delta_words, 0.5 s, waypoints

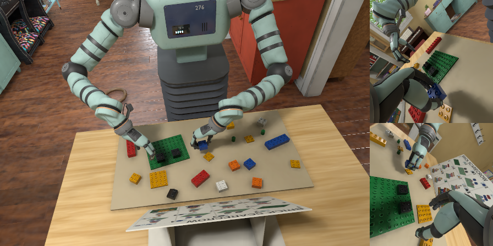R -199 707 500, 1 100 0, 81 -1 -58, 56, tips 13 5 105, 18 73 105, 3 73 105. L 10 744 550, 0 100 0, 98 0 18, 26, tips 13 -19 104, 18 -57 105, 3 -57 105. Base. Camera 1594, -6 75 66, 100 8 0

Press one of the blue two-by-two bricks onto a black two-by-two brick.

R left 16 up 12 near 9 cw 18 open 1t500500500i500500500m500500500 L left 103 up 1 near 4 ccw 6 close 15t502476492i499515496m500508497 B500500500
